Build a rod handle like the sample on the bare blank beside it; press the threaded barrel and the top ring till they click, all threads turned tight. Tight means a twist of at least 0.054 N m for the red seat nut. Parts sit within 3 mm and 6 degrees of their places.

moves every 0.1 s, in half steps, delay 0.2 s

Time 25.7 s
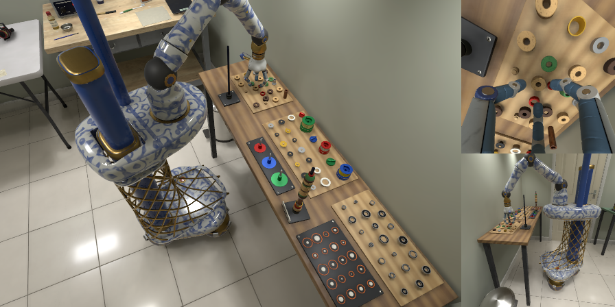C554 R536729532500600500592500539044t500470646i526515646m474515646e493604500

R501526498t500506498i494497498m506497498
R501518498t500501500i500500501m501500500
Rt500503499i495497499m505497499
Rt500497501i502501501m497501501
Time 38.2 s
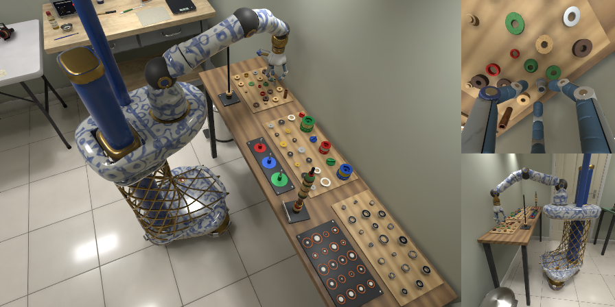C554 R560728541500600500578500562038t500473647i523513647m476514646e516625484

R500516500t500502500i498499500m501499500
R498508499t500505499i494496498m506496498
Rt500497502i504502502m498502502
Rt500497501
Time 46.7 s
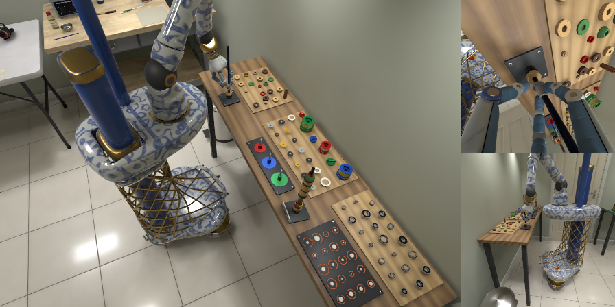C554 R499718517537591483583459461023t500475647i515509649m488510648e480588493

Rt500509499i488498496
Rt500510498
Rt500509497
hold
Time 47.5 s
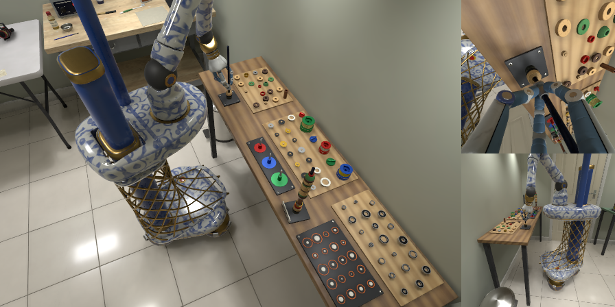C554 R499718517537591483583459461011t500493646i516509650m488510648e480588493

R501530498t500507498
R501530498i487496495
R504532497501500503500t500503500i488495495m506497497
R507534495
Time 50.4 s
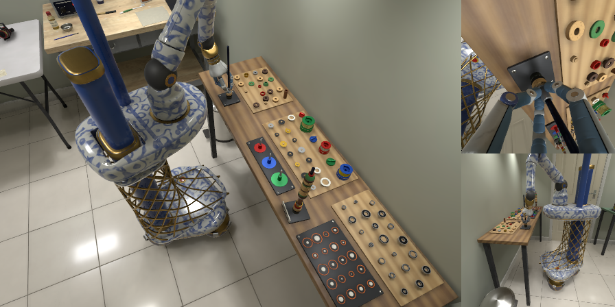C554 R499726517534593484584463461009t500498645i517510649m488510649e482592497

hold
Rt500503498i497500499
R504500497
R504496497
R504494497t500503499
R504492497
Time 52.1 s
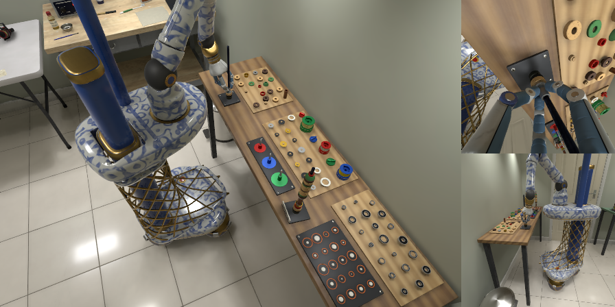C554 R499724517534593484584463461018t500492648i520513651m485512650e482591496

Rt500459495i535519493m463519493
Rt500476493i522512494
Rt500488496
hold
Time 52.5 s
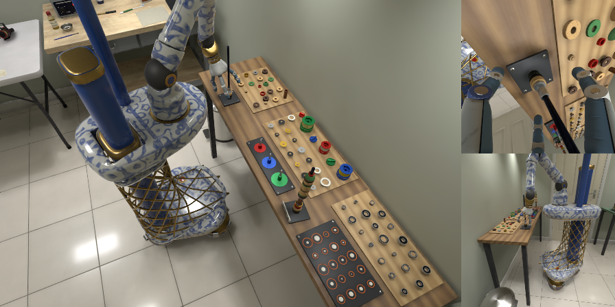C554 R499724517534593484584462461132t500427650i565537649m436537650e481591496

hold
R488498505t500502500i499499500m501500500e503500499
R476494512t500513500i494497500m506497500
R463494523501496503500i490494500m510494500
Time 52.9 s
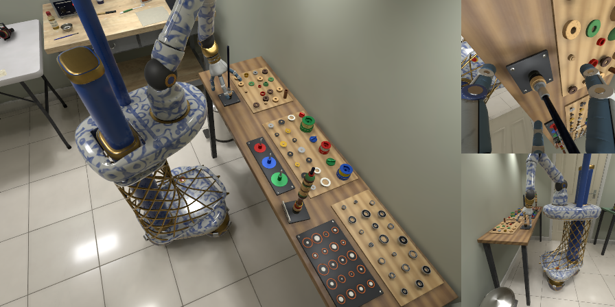C554 R499724517534593484584462461142t500418647i571541647m430541647e481591496

R458494537503490504500t500510499i491495499m509495499
R462494550503482506500t500506499i492495499m508495499
R473496560503474511500t500505499i491495499m509495499
R488498562502468513500t500505500i490494500m510494500
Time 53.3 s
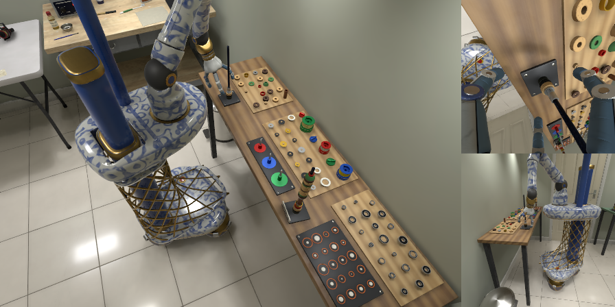C554 R491723523533593487586464465122t500432647i560535647m440535647e479591497

R504500556502466513500t500505500i490494500m510494500
R521500547504466513500t500507500i489494500m511493500
R534502534504466513500t500508500i490494500m510494500
R545502521502464513500t500508500i489494498m510494497e552514469
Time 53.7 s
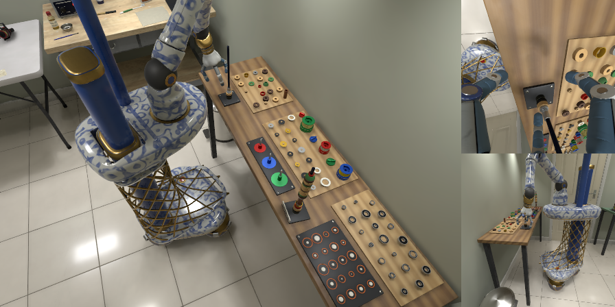C554 R489723536527596495595472485100t500439646i549528647m452528647e481593498

R554502513501464512500t500508500i489494494m510494493
R563500501501464512500t500508500i490494490m510494490
R566500490501464512500t500509500i489494488m511494489
R571500481499464511500t500511494i492495492m504498494
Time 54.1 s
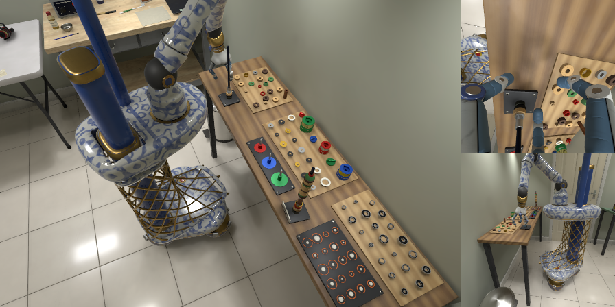C554 R499723540519598501598481510072t500449646i535520643m465520642e492596492

R574500475497464510500t500512490i497498496m503498496
R574500471497464510500t500512488i498499499m503498499
R573500464497462510500t500510493i498499499m500500499e556532432
R573500459497462510500t500503501i495497498m504498498e551534432
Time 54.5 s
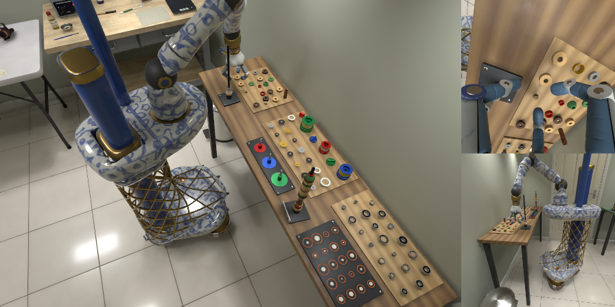C554 R514723536510599504593489536050t500463639i526515633m473516633e504600481

R571502458496464507500t500496503i499500500m501499500e543534439
R567504458495466504500t500500498
R563508461495468504500t500503496i502501501
R556516466495472504500t500502497i499499499m502499499
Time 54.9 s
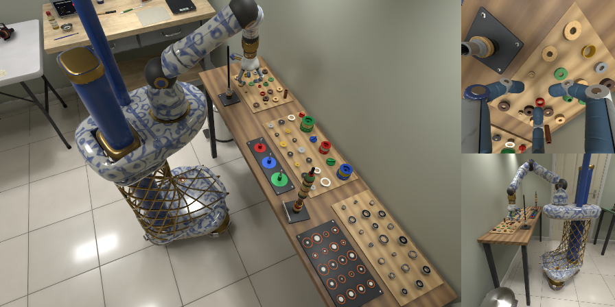C554 R529723527503600503581496559043t500467637i523514632m475514632e514607467

R547524475498480504500t500503498i494496497m507496497
R534528486499490502500i501500500m501500500
R522526493498496499500t500505498i498499499m503499499
R513520498t500501500i504502502m496502502
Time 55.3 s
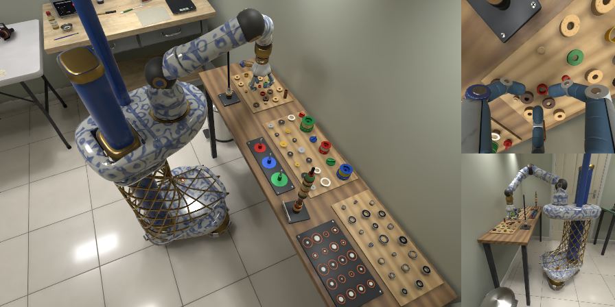C554 R540727521499600500569500572037t500470633i521512631m478512631e520614460

R507512499m497502501
Rt500498501
hold
R500500500
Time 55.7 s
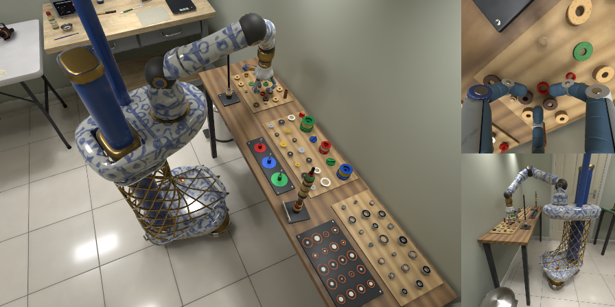C554 R543731520500600500568501573040t500472632i524514633m476514633e521618461

hold
R500502500
R502514501
R502530501
R502538501e510528503
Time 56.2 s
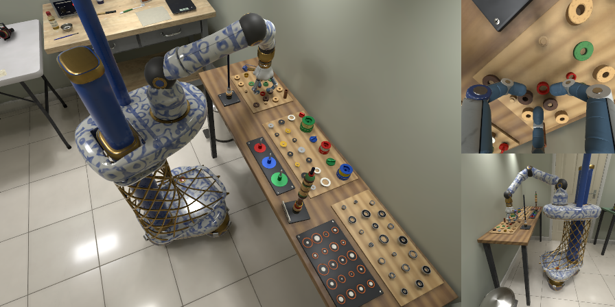C554 R543732520500600500568500573041t500471633i525514633m475515633e521618461

R500536500
R500528500
R500518500
R500510500
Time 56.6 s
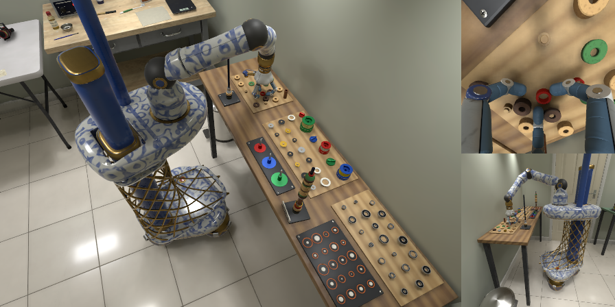C554 R543739520500600500568501573041t500471633i525514633m475515633e523623462

R498506499
hold
Ri500501501
Rt500504500i498500501m502499501
R500502500t500510501i493496501m507496501
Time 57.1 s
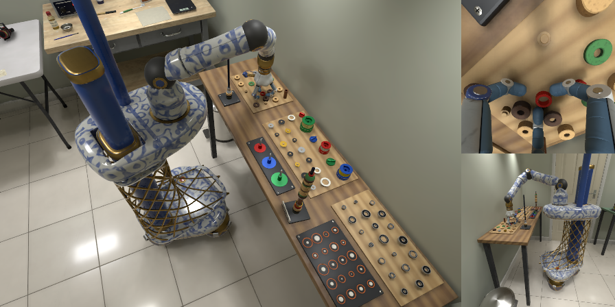C554 R543740520500600500568500573041t500471632i525514632m475514632e523624463

R500498500t500512500i490494500m510494500
Rt500510500i489494500m510494500
Rm507496500
Rt500496499i498500498m502500498
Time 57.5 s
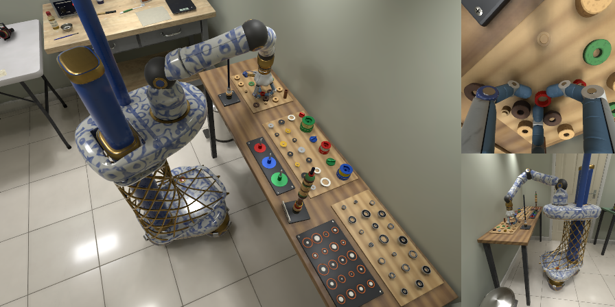C554 R543740520500600500568500573028t500480633i520511633m480511633e523624463

Rt500496498i496499496m504499496
hold
Rt500499499i496499497
hold
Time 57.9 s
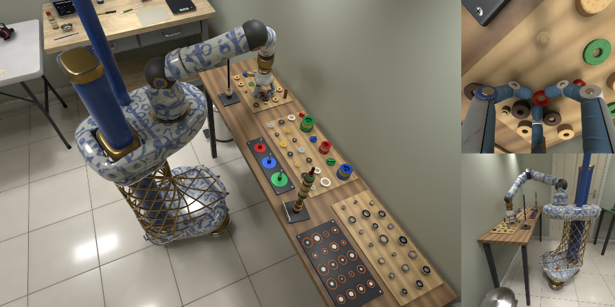C554 R543740520500600500568500573024t500481632i519509633m481509633e523624463

Rm504500498
hold
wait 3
R500486500
R498470499
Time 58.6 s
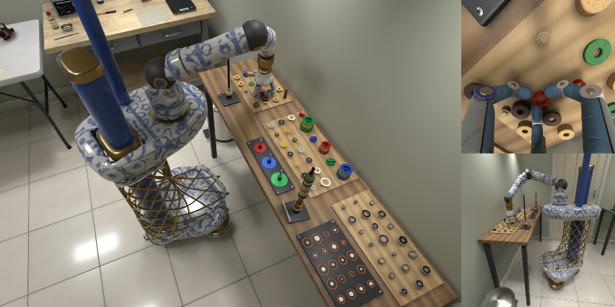C554 R543740520500600500568500573025t500480631i518509632m481509632e523624463

R496454500500502500500
R492444503500506500500
R487430504500514500500
R476418508500522500500e475446487
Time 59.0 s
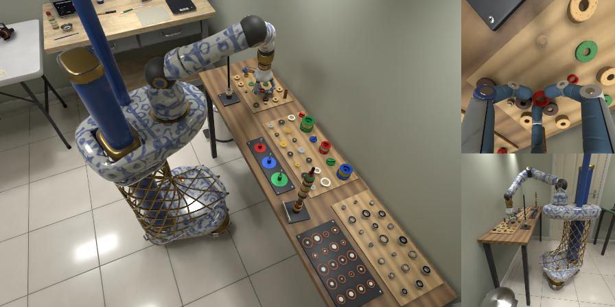C554 R543733520500600500569500572025t500480631i518509632m481509632e522620462

R468414510499530502500
R465416511499534502500
R462420512499536502500
R463424510500538500500
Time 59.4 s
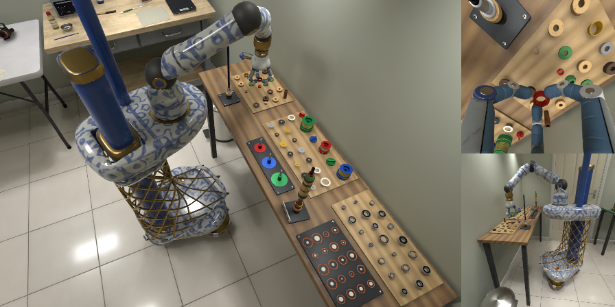C554 R537716522500600500581500559025t500480631i518509632m481509632e517608459

R464428508500536500500
R464430508499536502500e462454496
R465430507499536502500e461458493
R466428505499536502500
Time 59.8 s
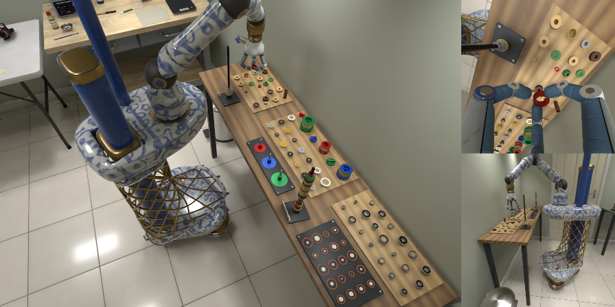C554 R530700524501600500594499535025t500480631i518509632m481509632e507595460

R462426500499538502500
R460426499499538502500
R458424498500536500500
R454420496499536502500e435456486
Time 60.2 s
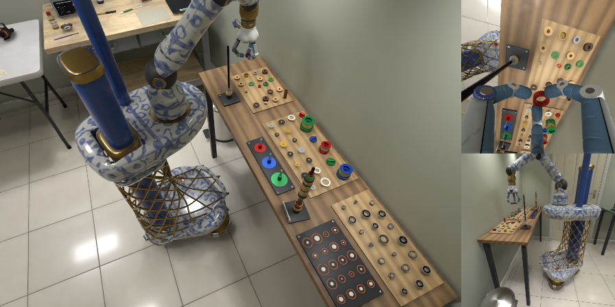C554 R522684525500600500600500508025t500480631i518509632m481509632e497585458

R450418492499536502500e429458485
R449418489499536502500e419458487
R448422487499534502500e411462489
R449430485499532502500e409468493
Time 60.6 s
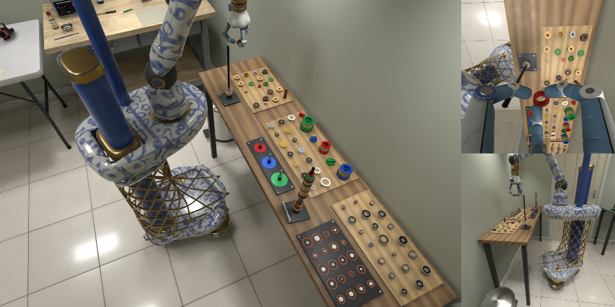C554 R512667524500600500598500481025t500480631i518509632m481509632e482575456

R458450480499528502500
R468472479499520502500
R483498480499510502500
R496516482500504500500
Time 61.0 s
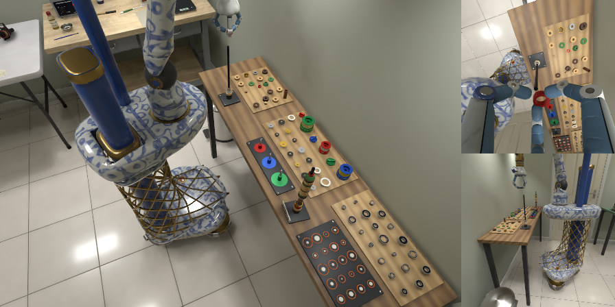C554 R502655520500600500592500460025t500480631i518509632m481509632e462568454

R503518486
R502512492
hold
hold
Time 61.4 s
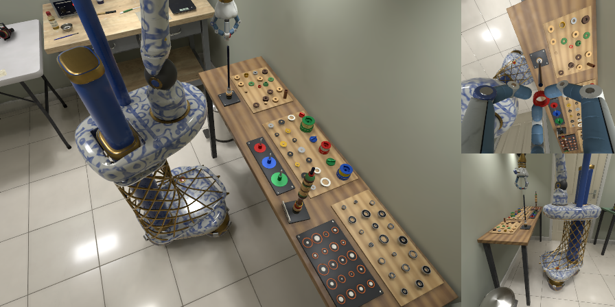C554 R500657517500600500590500457025t500480631i518509632m481509632e455567455

hold
hold
R501500498
hold
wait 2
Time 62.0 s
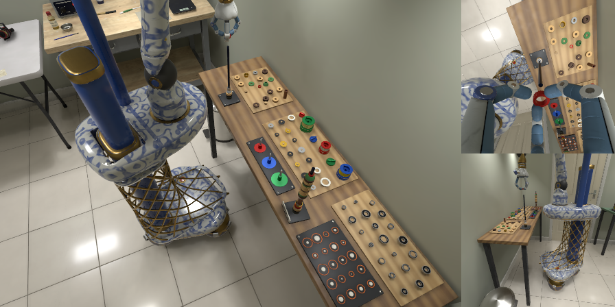C554 R500658517500600500591500458025t500480631i518509632m481509632e456567455

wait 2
R499520502
R499538502
R502542501
R502534501
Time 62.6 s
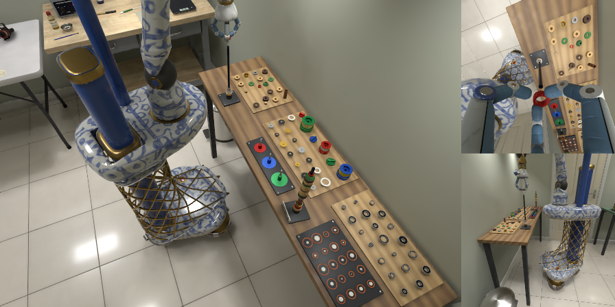C554 R500660517500600500591500458025t500480631i518509632m481509632e457567455

R500526500
R500522500
R498522499497500496500
R498524499495500493500
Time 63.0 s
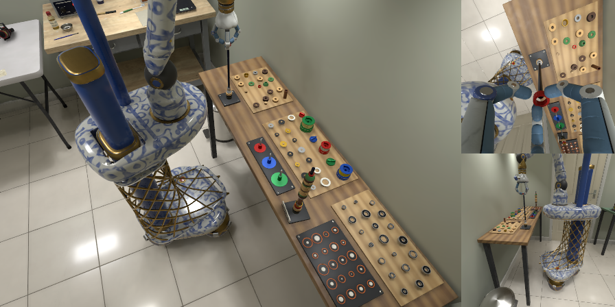C554 R501667517500600500591500458025t500480631i518509632m481509632e463568454

R500524500495500488500
R500522500495500484500
R500518500492500480500
R500516500491500479500
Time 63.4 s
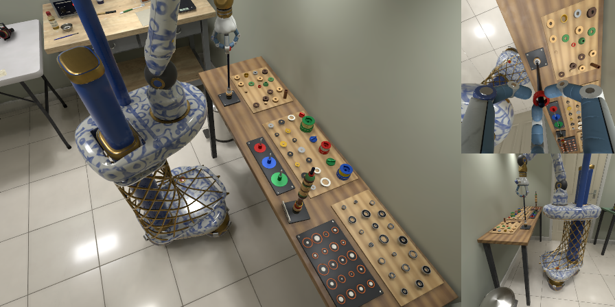C554 R501672517505600497590495458025t500480631i518509632m481509632e466569456

R500518500491500479500
R498520499489500478500
R498520499488500476500
R500524500488500476500
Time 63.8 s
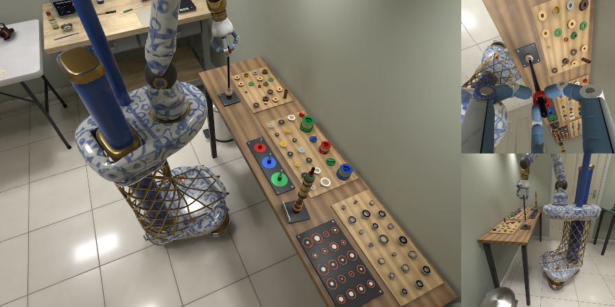C554 R501676517521597490588477458025t500480631i518509632m481509632e466569459

R500538500490500477500
R500556500491500479500e546526546
R500576500e558536553
R501592498498500495500e562544558
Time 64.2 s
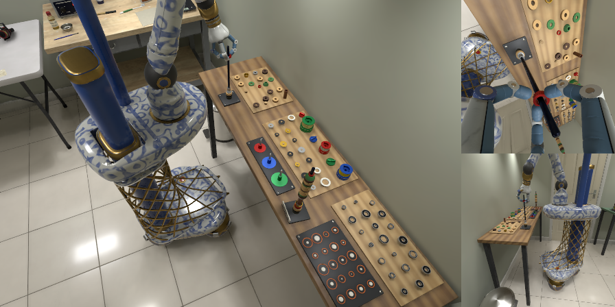C554 R502683517537591482583459461025t500480631i518509632m481509632e470572466

R502596496e556548556
R503592495e549550553
R504580497e540546544
R504570497
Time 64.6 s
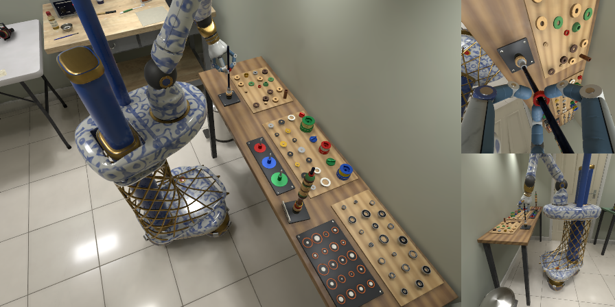C554 R502702517541589480580454462025t500480631i518509632m481509632e482581478

R501562498
R496552500
R495540502
R495532502
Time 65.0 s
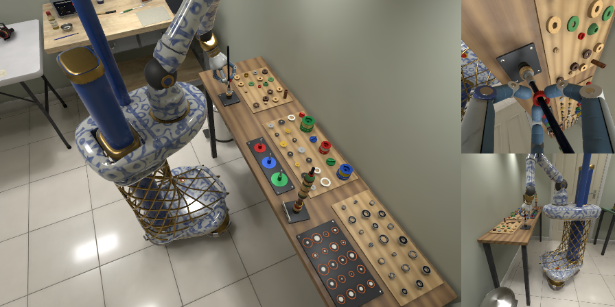C554 R502716517541589480580454462025t500480631i518509632m481509632e489590488

R496522503
R497516501
R500510500
R500508500
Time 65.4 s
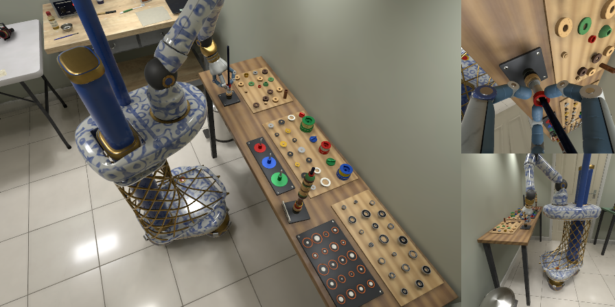C554 R501723517541589481581455462025t500480631i518509632m481509632e491596492

R503506499
R504506497
R505506498
R504510497
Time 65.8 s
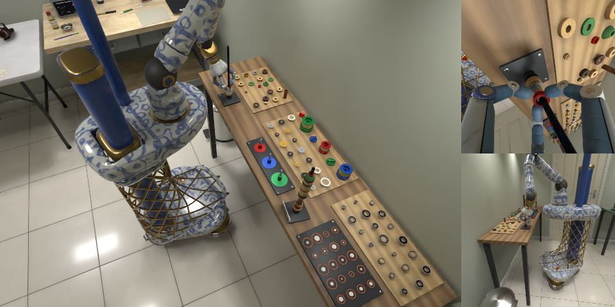C554 R501725517540590481581456462025t500480631i519509632m481509632e492597494

R503516499
R501518498
R500512500e511512501
R500506500
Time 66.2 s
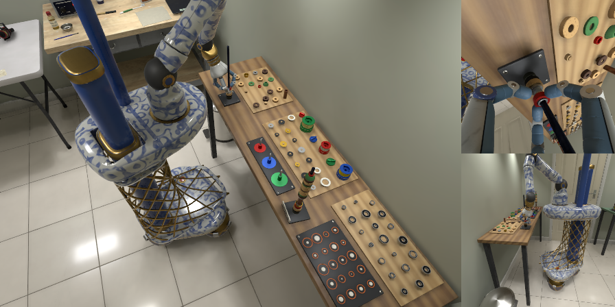C554 R501727517541589481581455462025t500480631i518509631m481510632e493599495

hold
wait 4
Ri497500499m503499499
Rt500495502i501502501m499502501
Rt500489505i508506504m492506504
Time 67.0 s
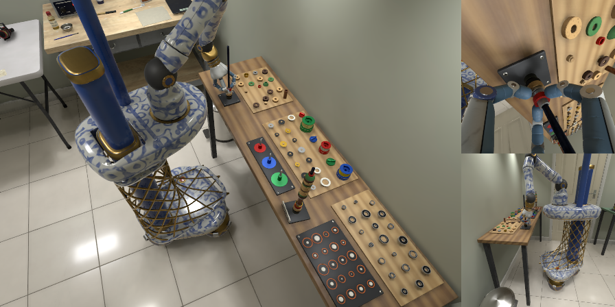C554 R501728517541589481581455462025t500480631i518509632m481510632e494600495

Rt500487504i511508504m489508504
Ri510507503m490506503
Rt500495501
R500500500498500499500
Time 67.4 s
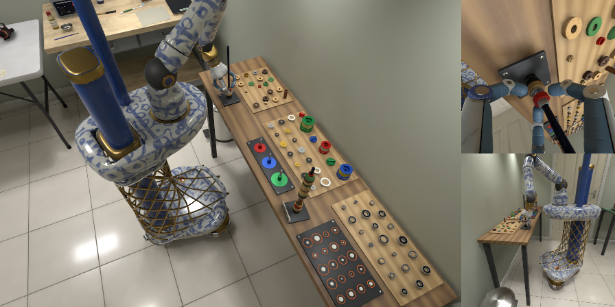C554 R501728517541589481581455462042t500471635i525514635m475514635e494600495

R496504500497500494500
R488506501492500489500e473512538
R484508501491500486500e432502561
R480506499494500486500e381486573
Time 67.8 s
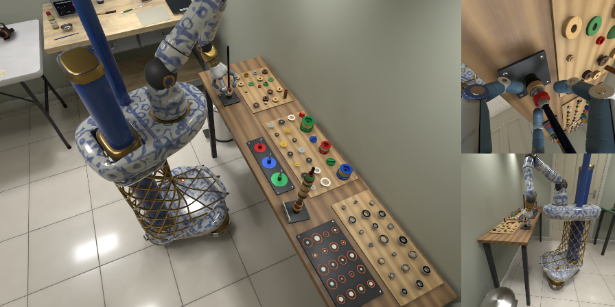C554 R501728517543588480580453462054t500466636i530518636m469518636e493601497

R468502483497500489500e330474571
R465496477e332476550
R482494486e398488523
R507498495i494499499e467498507
